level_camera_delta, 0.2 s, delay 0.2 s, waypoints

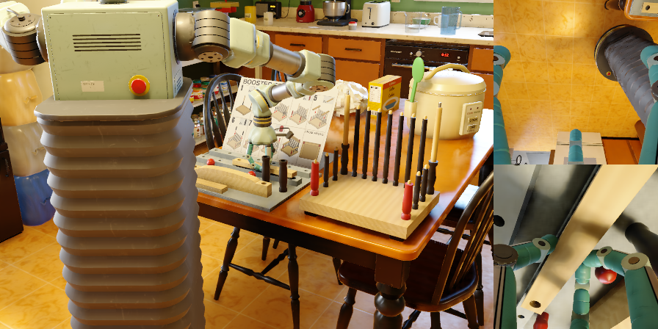R 42 667 1683, 0 100 0, -56 0 -83, 24, tips 0 -30 147, 6 14 140, -7 14 140. L -551 248 1763, 0 100 0, 100 0 -2, 142, tips 0 82 147, 71 -41 147, -71 -41 147. Base. Camera 712, -1 36 93, 100 2 0

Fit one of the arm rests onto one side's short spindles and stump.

R501475500500502500485t500533483i493477490m507478491 L500500500500500500500 B500500501
